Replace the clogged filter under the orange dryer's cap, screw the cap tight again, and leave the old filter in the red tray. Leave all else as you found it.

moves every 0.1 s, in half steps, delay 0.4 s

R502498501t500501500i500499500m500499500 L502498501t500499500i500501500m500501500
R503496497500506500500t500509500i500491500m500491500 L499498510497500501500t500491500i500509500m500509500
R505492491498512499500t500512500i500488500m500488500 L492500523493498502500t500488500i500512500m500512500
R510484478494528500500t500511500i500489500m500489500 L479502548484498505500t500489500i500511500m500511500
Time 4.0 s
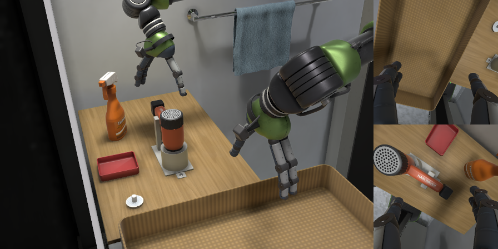C530 R478620511495600492416500554126t500425646i512574647m488574647e545547554 L531620411492600501442494581126t500575645i512426647m488426647e613552450

R514476465490546499500t500510499i500490499m500490499 L466504575473496505500t500489500i500511500m500511500
R518468453488564498500t500511500i500489500m500489500 L455506594463494508500t500489500i500511500m500511500
R521464446486574497500t500511500i500490500m500490500 L451506606461494510500t500489500i500511500m500511500
R520462441484576497500t500510501i500493501m500493501 L455504593467496510500t500491501
R521462440482578496500t500502500i500498500m500497500 L468504569476496509500t500498500i500502500m500502500
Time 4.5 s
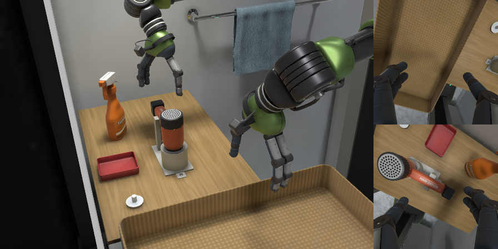C530 R478618507494599490425502566104t500439646i512560647m488560647e549549555 L528620418490599493441500581105t500562646i512440647m488440647e616554455

R522462438481578493500t500508500i500493500m500493500 L480502540485498506500t500493500i500505500m500505500
R522462438481578493500t500519498i500485499m500485499 L492502518t500482498i500514499m500514499
R521462440481574493500t500505500i500497500m500497500 Lt500496500i500504500m500504500
R522464442482572492500t500493500i500505500m500505500 Lt500506500i500496500m500496500
R518470453484560492500m500509500 Lt500511500i500492500m500492500
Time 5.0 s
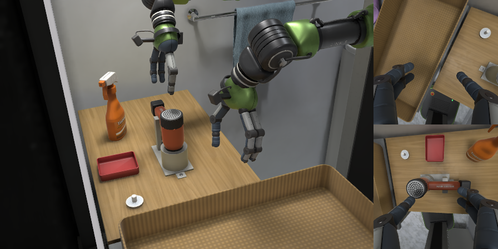C530 R482610495490598484473513595082t500450646i512550647m488549647e561555557 L519622435486594470438515577083t500550646i512450647m488450647e620557466

R514478467487544494500
R507486481491526497500
R505494491
hold
L502498501
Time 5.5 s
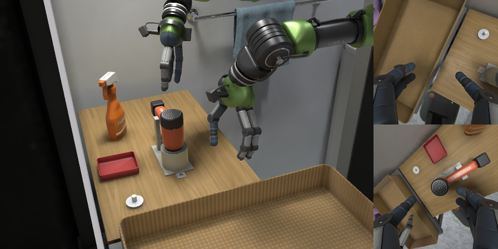C530 R486603483486597478522525594082t500450646i512549647m488549647e571557558 L519622436485594469438515577082t500550646i512451647m488451647e620557466

hold
hold
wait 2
R503498503 L504498501
hold
hold
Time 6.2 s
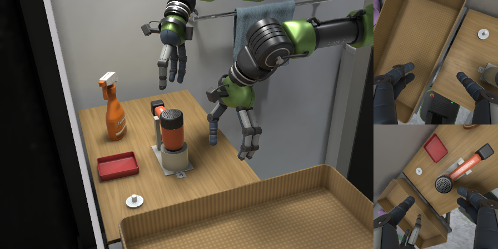C530 R486602482486596476527527592083t500449646i512550647m488549647e572558558 L519622436485594469438515577083t500551646i512450646m488450646e620557466

hold
R503498499
R505498498 L504498499
R506498496 L508498496 B501498499
R510498495 L512498496 B502497499
R513498494 L513498494500498500500 B503496498
R516498491500498500500 L516498491 B504495498
R520498486 L522498486 B504493497
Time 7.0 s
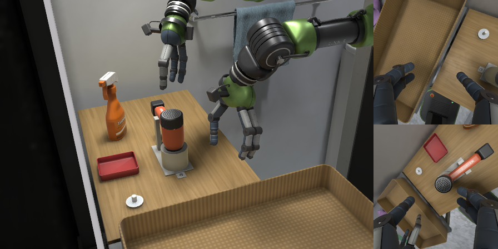C530 R487602482486596476527527592083t500449646i512550647m488549647e572558559 L519622435485594469438515577083t500551646i512450646m488450646e620557466

R522498484 L526500486 B505492497
R525500483500498500500 L529500484500498500500 B506492496
R530498480 L531498483 B507491496
R531500477500498500500 L534498480 B507490495
R533500475500498500500 L537498478500498500500 B507489495
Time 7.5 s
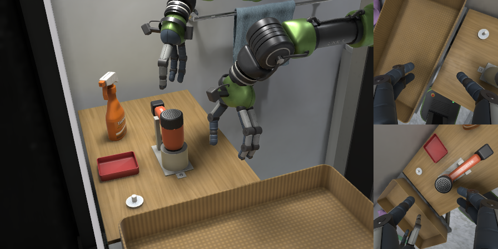C530 R486602482486596477527527592083t500449646i512550647m488549647e570558561 L519622436485594470438515577083t500551646i512450646m488450646e619558468

R536500474 L539498477498496499500 B507488495
R538498472500496500500 L542500474 B508487495
R539496470 L544498474 B509487494
R539498470 L546500473500498500500 B509486494
R542500467500498500500 L544498472500496500500 B509486494
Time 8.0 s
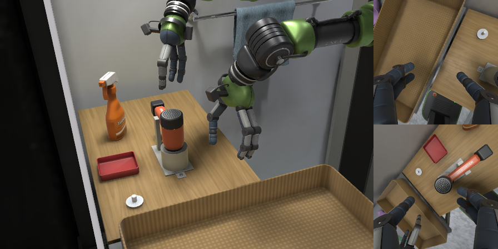C530 R486602482486596477528526592083t500449646i512550647m488549647e567558565 L519622436485594469438515577083t500551646i512450646m488450646e618559472

R543500467498496499500 L547500470500496500500 B509486494
R545498468 L548498471500496500500 B510486493
R545498467500496500500 L550498471 B510485493
R545498467 L550498471500496500500 B510485493
R542498468500496500500 L548500470 B509485494
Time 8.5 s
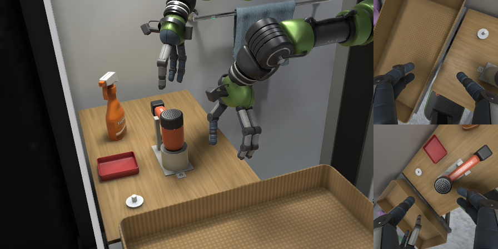C530 R486602482486596477528526592083t500449646i512550647m488549647e563559570 L518622436485594469438515577083t500551646i512450646m488450646e615560478

R542498468 L547500472498496499500 B509486494
R544498468 L547498471 B509486494
R542498468500498500500 L547498473500496500500 B509486494
R541498469500496500500 L544498472 B509487494
R539498471 L542498474 B509488494
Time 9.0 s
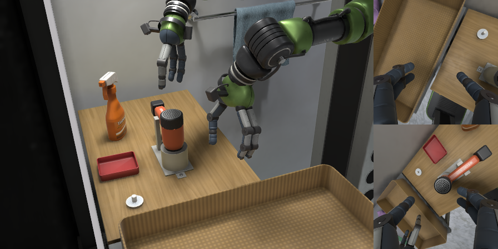C530 R486602482486596477527526593083t500449646i512550647m488549647e557559575 L518622436485594470438515577083t500551646i512450646m488450646e611560485

R536500472 L541498475498498500500 B508488494
R533500473498498500500 L539500477 B508488495
R533498475 L536500478500496500500 B507489496
R532498479500498500500 L533498481 B506490496
R529498480500498500500 L531498483 B505491496
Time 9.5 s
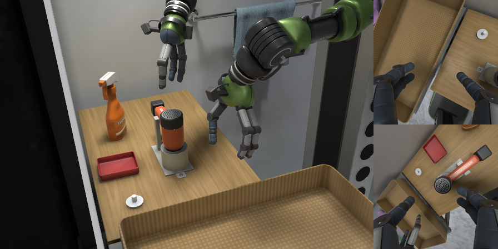C530 R486602482486596477528526592083t500449646i512550647m488549647e552559579 L518621436485594470438515577083t500551646i512450646m488450646e607560492

R526498484500498500500 L528498484 B505492496
R522498485 L524498485498498500500 B505494497
R517500487500498500500 L521500488 B504495498
R515500489 L516500491 B503496498
R512500492 L514500493 B502496498
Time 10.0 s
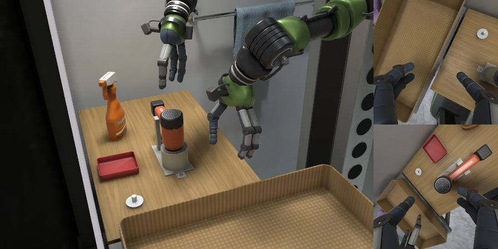C530 R486602482486596477528526592083t500449646i512550647m488549647e549559582 L519621436485594470438515577083t500551646i512450646m488450646e603560497

R509498496
R506498499 L506498499 B501499500
hold
hold
hold
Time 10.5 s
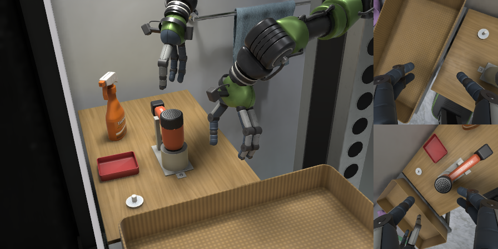C530 R486602482486596477528526592083t500449646i512550647m488549647e547559583 L519622436485594469438515577083t500551646i512450646m488450646e601560499

hold
hold
hold
R502506502e500508500 L502506502e498508500
R502522502e500522500 L502522502e498524500
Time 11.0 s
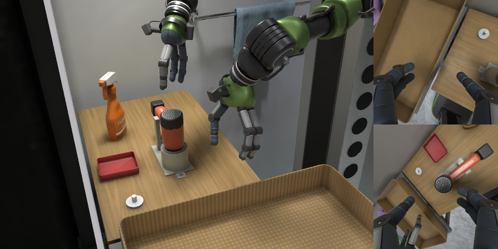C530 R487602482486596477528526592083t500449646i512550647m488549647e547559583 L519622436485594469438515577083t500551646i512450646m488450646e601560499

R502540502e500540500 L502540502e498540500
R502552502e500550500 L502552502e498550500
R502554502e500552500 L500554500e498552500
R502546502e498552498 L502546500e498552500
R502530502e498538498 L502528502e500538500
L502512502
hold
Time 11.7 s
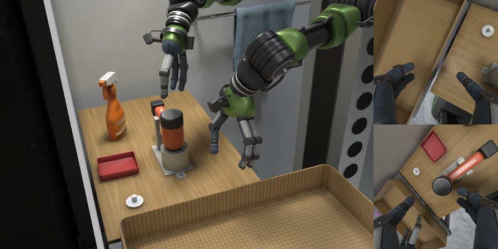C530 R487612482486596477528526592083t500449646i512550647m488549647e547566583 L519632436485594469438515577083t500551646i512450646m488450646e601568499

hold
hold
Rm500499500
R500504500502502498500t500504500i500496500m500495500
R498510500507504495500
R496516499515506489500 L502498502
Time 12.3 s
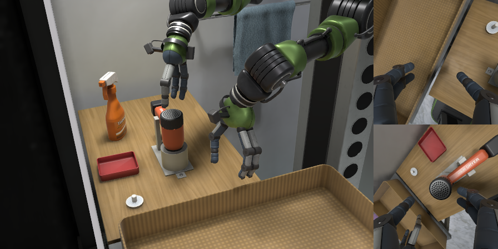C530 R487615482486596477528526592083t500449646i512550647m488549647e547571583 L519634436485594469438515577083t500551646i512450646m488450646e601573499

R494520499521508486500t500502500m500498500
R495524497526510483500t500510499i500492499m500492499
R497528497529512482500t500503500i500498500m500497500
R498530498528512484500t500510499i500492500m500493500
R498534500526510485500t500496500i500502500m500504500
R500534500m500504500
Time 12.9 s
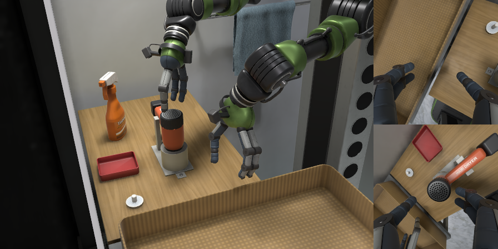C530 R486618482492599486532516593075t500453646i512546647m488545647e543569577 L519634436485594469438515577083t500551646i512450646m488450646e601573499

R500532502i500504500
R502524502
R502516502
R502508502500500500500
hold
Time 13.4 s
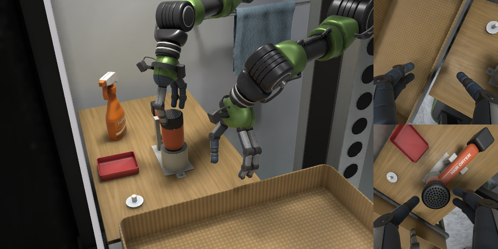C530 R485625481502600505540495592070t500456646i512543647m488543647e537566568 L519634435485594469438515577083t500551646i512450646m488450646e601573499

hold
hold
hold
hold
hold
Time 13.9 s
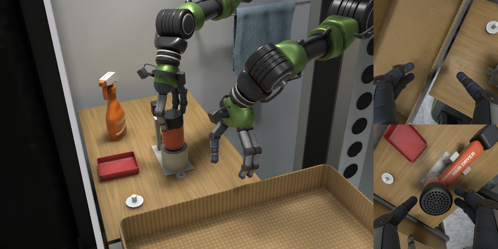C530 R485628481502600505540495592072t500455645i512544647m488544646e537566568 L519634436485594469438515577083t500551646i512450646m488450646e601573499

R499498504
hold
hold
R502498502
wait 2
Rt500505500i500495500m500495500
R502498500500498500500
Rt500505500m500495500
R502498502500496500500t500505500i500495500m500495500
Rt500505500i500495500m500495500
Rt500505500i500495500m500495500
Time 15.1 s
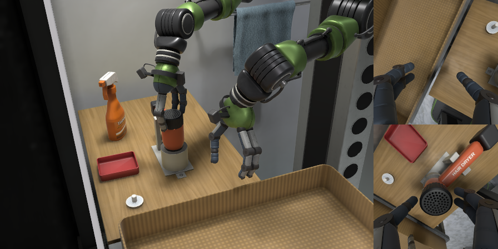C530 R485628481502600505539495592066t500458646i512541647m488541646e537566568 L519634436485594469438515577083t500551646i512450646m488450646e601573499

R502500502500498500500t500505500i500495500m500495500
R502500502500496500500t500501500i500495500m500495500
R502498500500494500500t500506499i500495499
R502498502498490500500t500520495i500485497m500486497
R502498502498486500500t500533489i500476494m500477494
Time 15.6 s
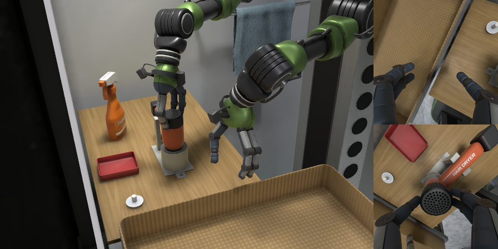C530 R485628481502600505538494592055t500464646i512536647m488535647e537566568 L519634436485594469438515577083t500551646i512450646m488450646e601573499

R502498502498482502500t500536486i500472492m500473492
R500498502500486502500i500471491m500471491
Ri500470491
R500498502500496500500
hold
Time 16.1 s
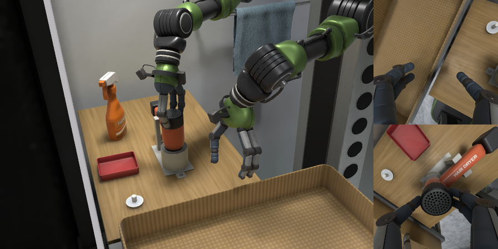C530 R486628481502600505530495595050t500467644i512534647m488534646e537566568 L519634436485594469438515577083t500551646i512450646m488450646e601573499

hold
R502498502500468500500
R502498502500436500500
R502498502500400500500
R503498503500378500500
R504498501500366500500
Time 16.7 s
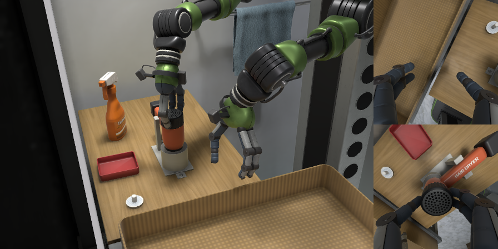C530 R486628481501600505524495597050t500467644i512534647m488534646e537565568 L519634436485594469438515577083t500551646i512450646m488450646e601573499

R503498503500362498500
R503498503500362498500
R503498503500362498500
R503498505500364498500
R503496505500364498500
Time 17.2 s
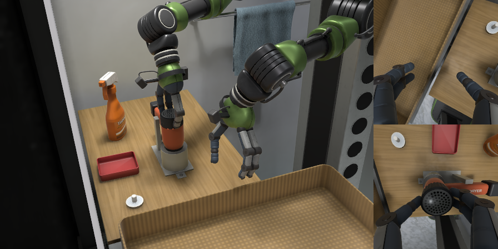C530 R486628481495600504434494575050t500467644i512534647m488534646e529561562 L519634436485594469438515577083t500551646i512450646m488450646e601573499

R503496507502364498500
R503496507502364498500
R501496506502364500500
R501496506502364500500
R501496504502362500500
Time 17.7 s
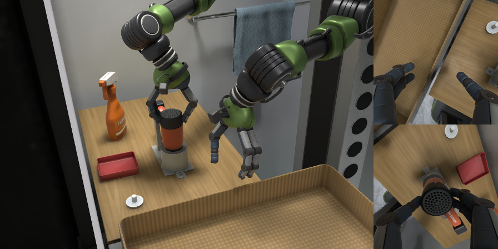C530 R486628482494600498402494483050t500467644i512534647m488534646e521550549 L519634436485594469438515577083t500551646i512450646m488450646e601573499

R501496504504362501500
R499496504502364500500
R499496504502364502500
R499496504502364502500
R499496504502364502500
